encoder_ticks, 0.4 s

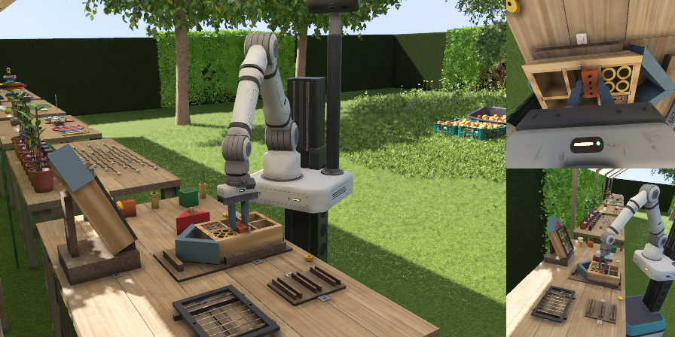R joints -15 32 110 0 39 -48, 543 129 97, -1 -1 -100, 90 -44 0, 27. Torso joints 496. Base. Camera 1599 877 594, -81 -53 -25, -54 84 -2
1877,2407,3300,2044,2491,1498,27,496,0,0,2048

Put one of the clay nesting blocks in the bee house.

1877,2413,3302,2044,2482,1497,38,496,0,0,2048
